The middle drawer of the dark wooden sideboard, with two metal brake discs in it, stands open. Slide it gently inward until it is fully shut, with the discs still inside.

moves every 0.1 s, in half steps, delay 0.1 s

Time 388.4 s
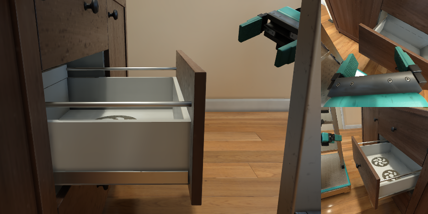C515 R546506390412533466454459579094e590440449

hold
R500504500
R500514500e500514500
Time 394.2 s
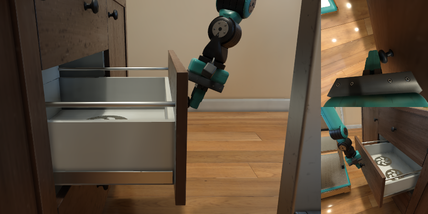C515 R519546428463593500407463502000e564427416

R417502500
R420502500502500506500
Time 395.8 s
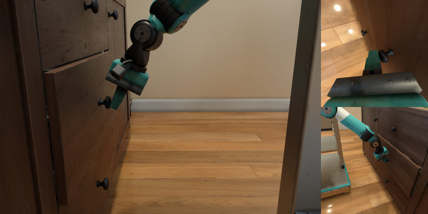C515 R469546429455590500411455502000e549454407

R466502500
R470502499
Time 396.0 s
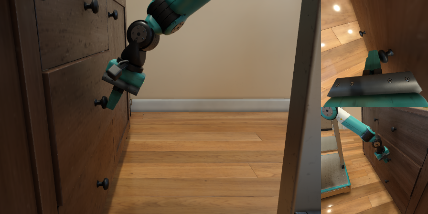C515 R466546429455589500411455502000e549457406

R473502500
hold
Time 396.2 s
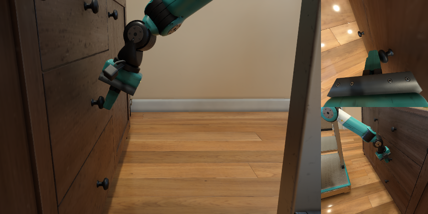C515 R465546429455589500411455502000e549459406

R480502499502500506500
hold
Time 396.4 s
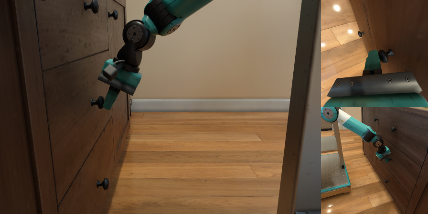C515 R465546429456590500410456502000e549460406

hold
R517500500502500506540
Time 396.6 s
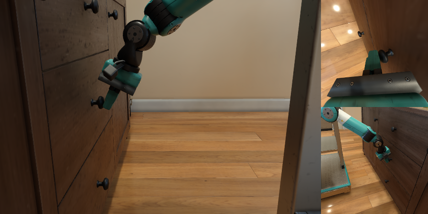C515 R465546429455589500411455502000e549460406

R556496500502500506540
R589486498501500502540
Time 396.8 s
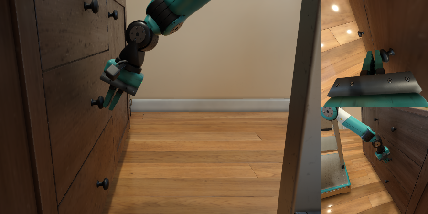C515 R467546428453588500412453501017e549457406

R599476499500500500540
R591466497500500500540
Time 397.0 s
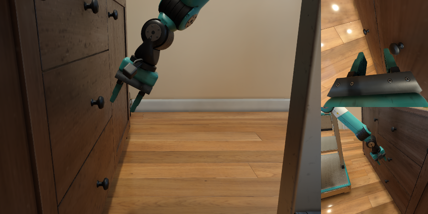C515 R477544428453588501412453501056e551447408

R579460501500500500528
R559460500
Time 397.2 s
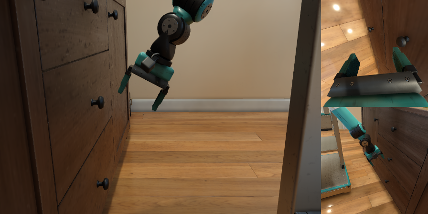C515 R487540428453588501412453501093e554438409

R540470501
R519484499
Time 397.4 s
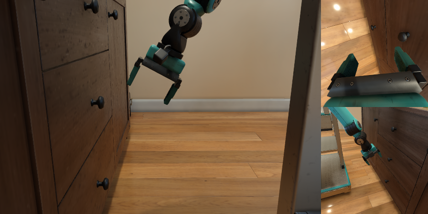C515 R492536428452588501412452501094e558431410

hold
hold
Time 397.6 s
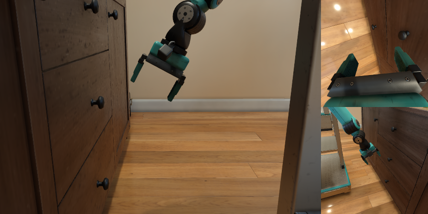C515 R494535428453588501412453501094e559428410

hold
hold
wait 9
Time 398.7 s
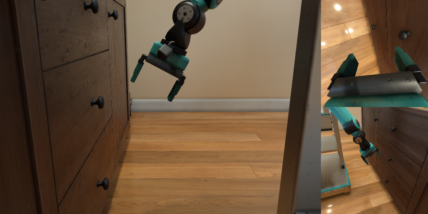C515 R494535428453588501412453501094e559428410

hold
hold
